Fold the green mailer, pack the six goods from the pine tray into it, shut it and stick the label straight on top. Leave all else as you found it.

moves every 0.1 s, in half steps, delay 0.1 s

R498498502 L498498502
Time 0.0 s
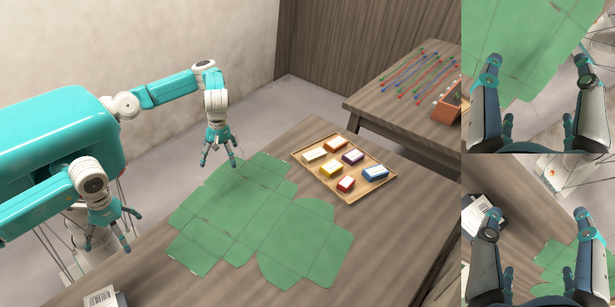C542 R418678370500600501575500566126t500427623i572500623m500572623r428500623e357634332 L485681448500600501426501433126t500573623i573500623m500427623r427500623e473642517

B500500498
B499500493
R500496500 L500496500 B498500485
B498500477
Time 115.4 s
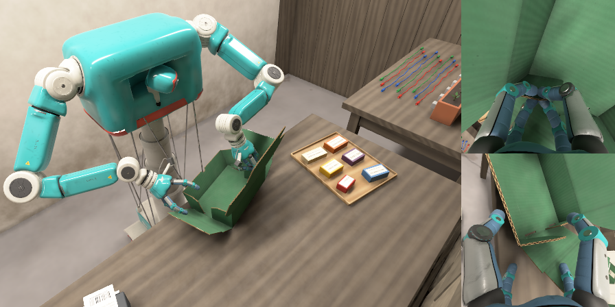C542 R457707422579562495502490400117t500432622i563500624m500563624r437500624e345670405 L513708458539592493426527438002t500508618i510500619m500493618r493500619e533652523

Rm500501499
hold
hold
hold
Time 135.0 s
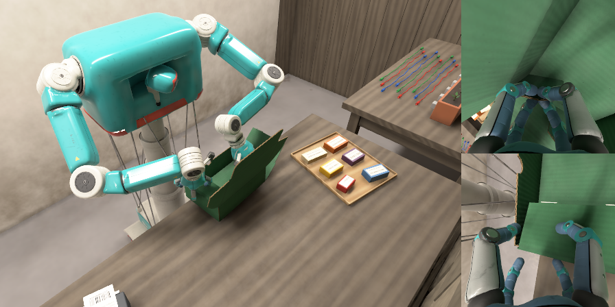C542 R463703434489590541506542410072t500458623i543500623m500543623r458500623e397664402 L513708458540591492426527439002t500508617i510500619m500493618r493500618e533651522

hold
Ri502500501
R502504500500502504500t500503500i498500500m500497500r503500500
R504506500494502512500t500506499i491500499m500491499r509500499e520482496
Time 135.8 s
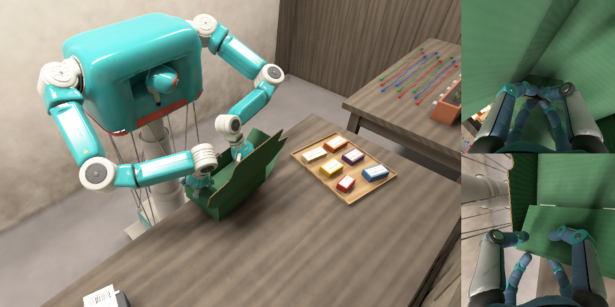C542 R464704434476591534501536407043t500473620i530500620m500530621r477500619e406657401 L513708457540591492426527439002t500508617i510500619m500493618r493500618e533651522

R504516506488500504500t500485507i518500509m500507503r478500510e512488500
R502522504490500494500i530500514m500509504r469500514
R496534496490500490500t500497502i525500510m500500502r471500512
R492540494488500490500i518500506r470500512
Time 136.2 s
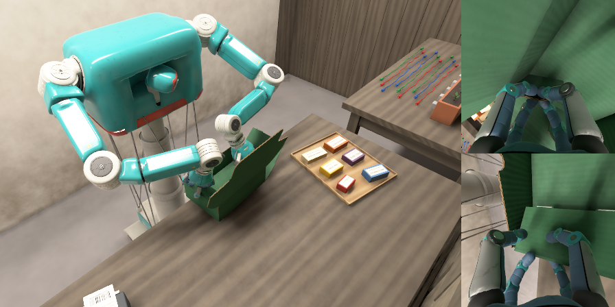C542 R466704434474593525500526403053t500469623i528500623m500536624r484500615e410652401 L513708458540591491426527439001t500508617i510500619m500493618r493500618e533651522

R488548492486500490500t500504500i502500502m500498499r481500511
R488556490486500488500t500503499i489500497m500490497r490500508
R488562486486500486500t500511496i473500490m500478492r502500505
R504500494504500504500t500509496i475500491m500480493r501500507 L504502496500500500500
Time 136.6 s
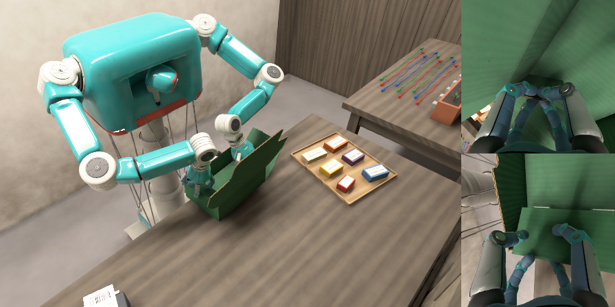C542 R465705434482597516502517401048t500473623i535500625m500534624r484500610e408652399 L513708458540591491425527439001t500508617i510500619m500493618r493500618e533651522

Rt500502499i488500496m500487497r497500510
Rt500493503i505500502m500499500r484500511 L504502496
Rt500491503i511500504m500501500r481500509
R498506506i513500505r478500510 L496502502500500502500
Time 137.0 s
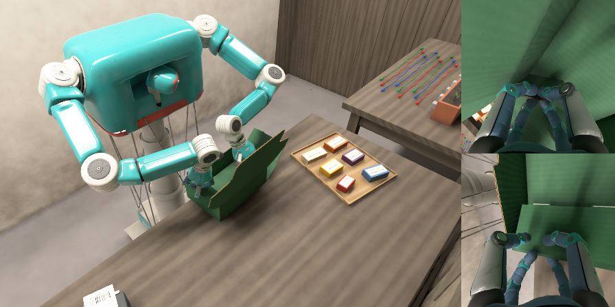C542 R466704433479596519501519402042t500475622i520500620m500530623r488500615e408652399 L514708457541591492426528439001t500508617i510500620m500493618r493500619e533651522

Rt500497501i512500504r475500510
Ri510500503r472500510 L496502500
Ri508500502m500496500r469500510
Rm500495499r465500509
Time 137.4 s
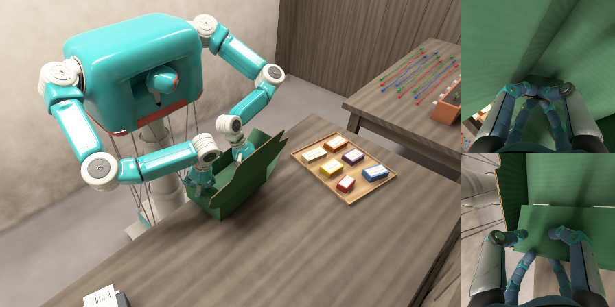C542 R467703433479596519501520402049t500470623i531500624m500533624r486500617e409652399 L514708457541591492426528439001t500508617i510500620m500493618r493500619e533651522

Ri503500500m500494499r462500509
Rm500492499r460500508
Ri500500499m500491498r458500507
Ri499500500m500490498r456500506
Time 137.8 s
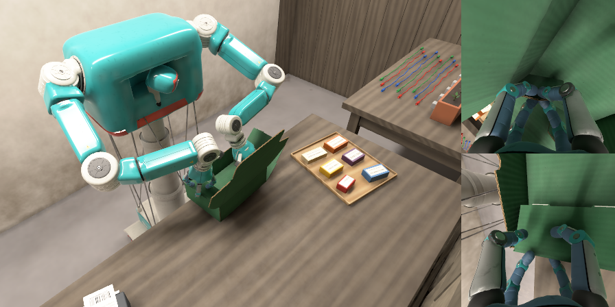C542 R467703433479596519501520402051t500470623i534500624m500535625r483500619e409651399 L514708457541591492426528439001t500508617i510500620m500493618r493500619e533651522

Rm500488497r455500505 L494508502
Ri498500500r454500505 L490522506502500504500
Ri497500500m500486496r453500504 L488532510502500506500
Rm500485496r451500504
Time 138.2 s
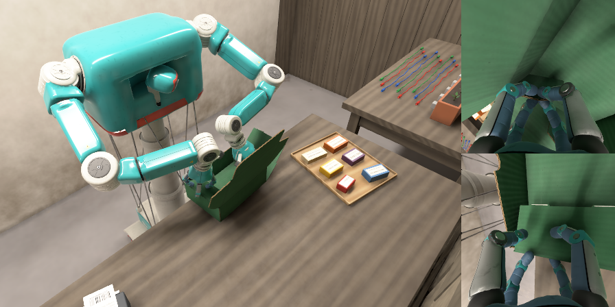C542 R467703433479596519500519402051t500470623i533500624m500535625r481500619e409651399 L514708457541591492426528438001t500508617i510500620m500493618r493500618e533651522

Ri496500499m500484495r450500503
Ri496500499m500483494r449500502 L488532510
Ri496500499m500482494r448500502
Ri496500500m500481494
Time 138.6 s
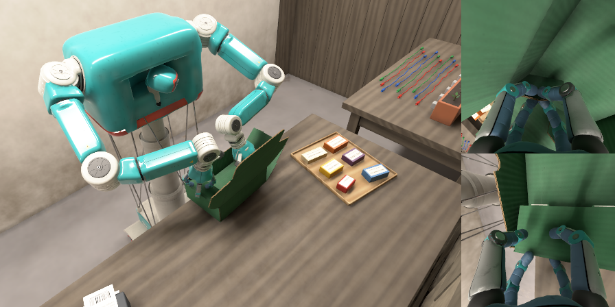C542 R467703433479596519500519402052t500470623i531500623m500535624r481500619e409651399 L514708457541591491426528438001t500508617i510500619m500493618r493500618e533651522

Rt500498500i499500500m500483494r457500500
R498502506504498500500m500487495r514500500
R500498508506498502500t500495500i503500499m500493497r528500501
R500496508506498504500m500494497r527500500
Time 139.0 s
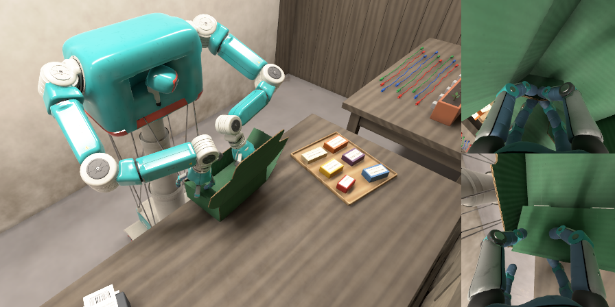C542 R466704433479596520501520402047t500469623i531500623m500529622r444500624e408652399 L514708457541591492426528438001t500508617i510500619m500493618r493500618e533651522

R500496508504498504500t500495500i507500500m500498499r512500499
R500496506504500504500i507500500m500498499r504500499
R500494506506500504500t500495500i509500501m500501500r498500500
R500494504506500504500i508500500m500502500r498500500
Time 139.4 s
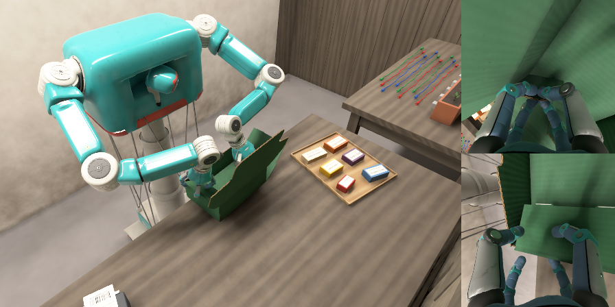C542 R465704433476595522501523403055t500464623i536500623m500532622r462500623e409652400 L514708457541591492426528438001t500508617i510500619m500493618r493500618e533651522

R500494504504500504500t500495500i509500500m500505500r496500500
R500496502504500506500i507500500m500505500e506490498
R498496500504500506500t500495500i506500500m500508500r495500500e506486496
R498496500504500504500i501500501m500507501
